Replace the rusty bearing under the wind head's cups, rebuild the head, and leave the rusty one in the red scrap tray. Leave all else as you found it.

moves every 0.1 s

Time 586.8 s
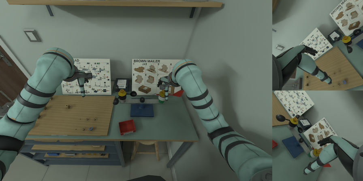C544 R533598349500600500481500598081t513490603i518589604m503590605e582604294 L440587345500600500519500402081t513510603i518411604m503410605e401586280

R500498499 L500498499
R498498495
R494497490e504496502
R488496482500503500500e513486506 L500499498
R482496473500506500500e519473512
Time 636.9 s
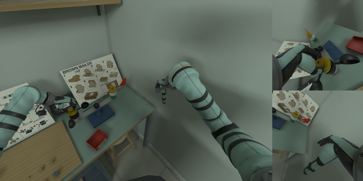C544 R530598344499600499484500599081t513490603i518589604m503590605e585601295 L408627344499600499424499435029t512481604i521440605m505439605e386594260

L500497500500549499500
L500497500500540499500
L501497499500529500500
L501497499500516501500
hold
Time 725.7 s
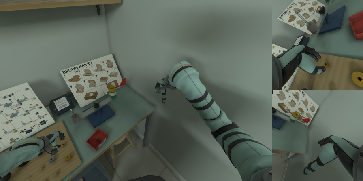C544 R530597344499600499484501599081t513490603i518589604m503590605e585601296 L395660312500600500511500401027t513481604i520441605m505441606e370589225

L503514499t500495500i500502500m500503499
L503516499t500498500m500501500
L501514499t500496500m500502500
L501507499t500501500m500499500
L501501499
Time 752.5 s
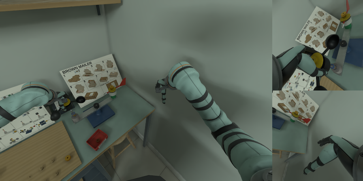C544 R530598344499600499484501599081t513490603i518589604m503590605e585601295 L408617344500600500520500402046t513491605i520433605m505432605e374574256

L505509502
L501506500
hold
hold
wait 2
Lt500471494
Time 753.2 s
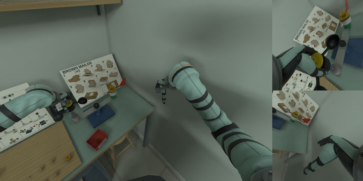C544 R530598344499600499484501599081t513490603i518589604m503590605e585601295 L408620345500600500520500402046t513491605i520433605m505432605e375576257

hold
hold
L501504499
L501511499
L501517499
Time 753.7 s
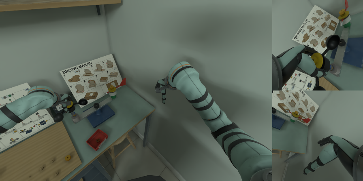C544 R530598344499600499484501599081t513490603i518589604m503590605e585601295 L408623345500600500520500402046t512491605i520434606m505432605e375578257

L501519499
L500517499
L501511499500500500500
L500505499
hold
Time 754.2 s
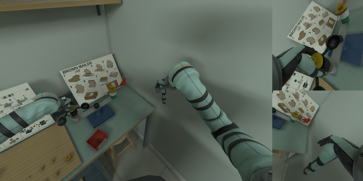C544 R530598344499600499484501599081t513490603i518589604m503590605e585601295 L408631345500600500520500402046t512491605i520434606m505432605e377582256

hold
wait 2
L501499498
hold
L500500499
L500500499
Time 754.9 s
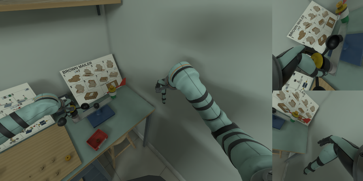C544 R530598344499600499484501599081t513490603i518589604m503590605e585601295 L408632345500600500520500402046t512491605i520434606m505432605e377582256

L501499499
L502499500
Lt503471494m501514497
hold
L501498500
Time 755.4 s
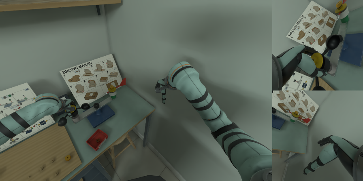C544 R530598344499600499484501599081t513490603i518589604m503590605e585601295 L409632345500600500520500402046t512491605i520434606m506432606e377583256

L502499500
hold
L501499499
L500499499
L500500498
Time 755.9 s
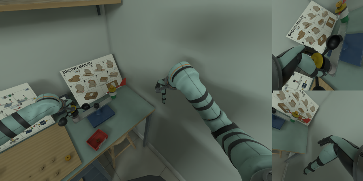C544 R530598344499600499484501599081t513490603i518589604m503590605e585601295 L409633345500600500520500402046t512491605i520434606m506432606e377583257

hold
hold
Lt504471493
hold
hold
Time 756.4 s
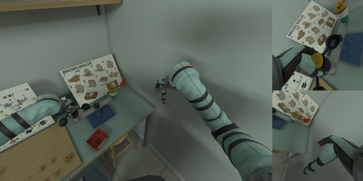C544 R530598344499600499484501599081t513490603i518589604m503590605e585601295 L409633345500600500520500402046t513491604i520433606m506432606e377583256

L500502499
L501506499
L502504500
L502500501
hold
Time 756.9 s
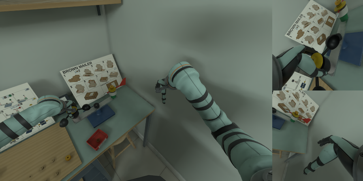C544 R530597344499600499484500599081t513490603i518589604m503590605e585601296 L409635345500600500520500402046t512491604i520434606m506432606e378584257

L502500500
L500500498
L499500497
hold
L500500498
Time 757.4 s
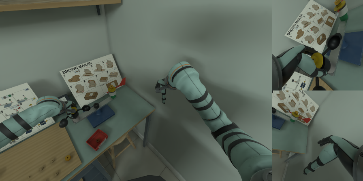C544 R530598344499600499484501599081t513490603i518589604m503590605e585601295 L408635344500600500520500402046t513491604i520434606m506432606e377584256

L500501499
L501503500
L502501501
L503499501
hold
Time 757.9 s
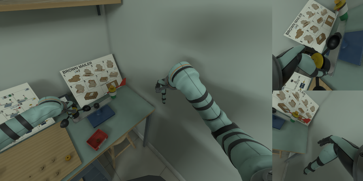C544 R530597344499600499484500599081t513490603i518589604m503590605e585601295 L409637345500600500520500402046t513491604i520434606m506432606e378585257

L502499499
L501499498
L499499497
hold
hold
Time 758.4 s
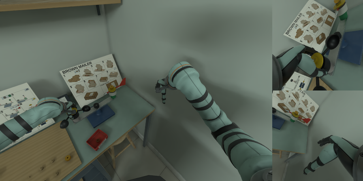C544 R530598344499600499484501599081t513490603i518589604m503590605e585601295 L408637344500600500520500402046t513491604i520434606m506432606e378585256

L501501499
L501503500
L501501500
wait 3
L501499499
hold
hold
Lt501485499i499507499m499507499
L501499499500501500500t501500500i500501500m500501500
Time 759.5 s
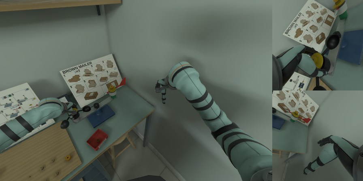C544 R530598344499600499484501599081t513490603i518589604m503590605e585601295 L408638345500600500520500402046t513492604i520433606m506432606e378586256

Lt500501500i500499500m500499500
L501498499t500501500i500498500m501498500
L501493499t500501500i500498500m500498500
L501485499t500502500i500497500m500497500e497491503
L500474499t500506500i500492500m500493500
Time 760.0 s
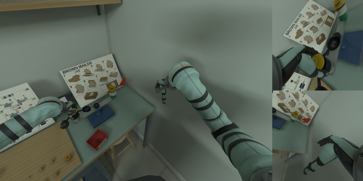C544 R530598344499600499484501599081t513490603i518589604m503590605e585601295 L409635345500600500519500402052t513495604i521431606m506429606e378584256

L500465498t500505500
L501460492t500503500
L501461482m500499499
L501472467500501500500t500499500
L502485455499502500500
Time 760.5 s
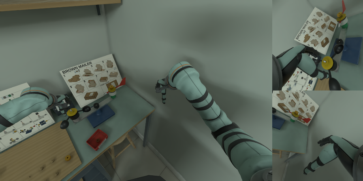C544 R530598344499600499484501599081t513490603i518589604m503590605e585601295 L409617337500600501519501402063t513499604i521424606m506424605e371574251

L502492450
L502495449499502500500
L502502450
L503511452499502499500
L502523459499502499500
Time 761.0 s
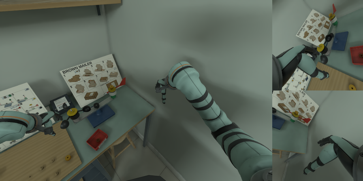C544 R530597344499600499484501599081t513490603i518589604m503590605e585601296 L409618311500600501516501401062t513498604i521423606m506424605e364565232

L502534467499502500500
L501542476499502500500
L501546483
L501548486500502500500
L501546488500502500500
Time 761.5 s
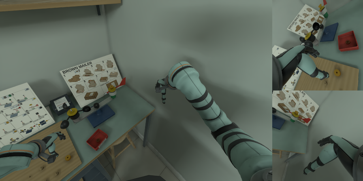C544 R530597344499600499484501599081t513490603i518589604m503590605e585601296 L410641299500600500512500401062t513498604i521423606m506424605e365575222

L501542489500501500500e507523494
L501536492e507521496
L501526495
L501516498
L501507499
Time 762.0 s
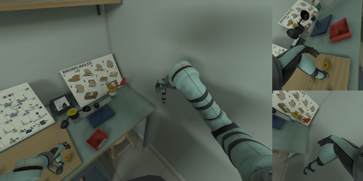C544 R530597344499600499484501599081t513490603i518589604m503590605e585601296 L410659295500600500511500401062t513498604i521423606m506424605e368585219

hold
hold
hold
hold
L499506499t500493500i499504499m500506500
L498514499500501500500t500488500i499510499m500511500
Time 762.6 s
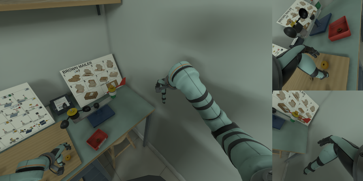C544 R530597344499600499484501599081t513490603i518589604m503590605e585601296 L409662295500600500511500401056t513495604i520426605m506427605e369587219

L499516499t500487500i500511500m500512500
L500513499t500497500i500502500m500501500
L500507499t500489499i500505500m499504499
Lt500498500i500504500m500503500
Lt500495500i500504500m500504500
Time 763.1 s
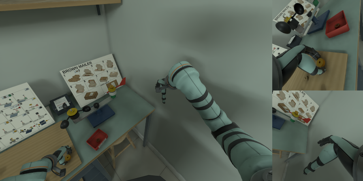C544 R530597344499600499484501599081t513490603i518589604m503590605e585601296 L409667295500600499510500401034t513483604i520436605m505436605e370590219

Lt501486497i499509499m500509499
Lt500498500i500504500m500503500
Lt500498500i500504500m500504500
L501499500t499505501i501498500m500503501
Lm500504501
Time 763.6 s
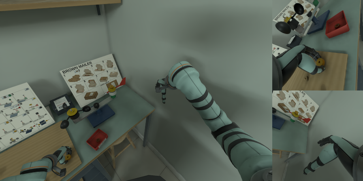C544 R530597344499600499484501599081t513490603i518589604m503590605e585601296 L409667295500600500510500401024t513478604i520441605m505442605e371590219

Li500498500m500504500
L501498499m500505500
Lm500505500
Li500499500m500505500
Lt501495499i500502500m500502499
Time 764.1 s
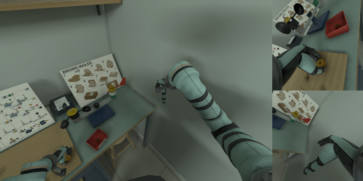C544 R530597344499600499484501599081t513490603i518589604m503590605e585601296 L409667295500600500510500401026t512482604i520439605m506448606e371590219

Lt501489498i500504500m500503498
Lt501491499i500503500m500501499
Lt500493499i500502500m500504498
Li500502500m499507498
Lt499494499
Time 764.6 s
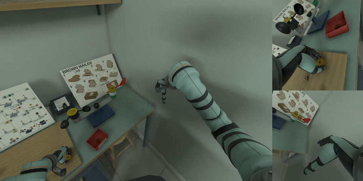C544 R530597344499600499484501599081t513490603i518589604m503590605e585601296 L409667295500600500510500401020t513478604i520443605m505447606e371590219

Li500502500
Lt500492498i500502499m500507497
Lt500491498i499502499m500508497
L500498499t500489497i499503499
L500492499m500509497
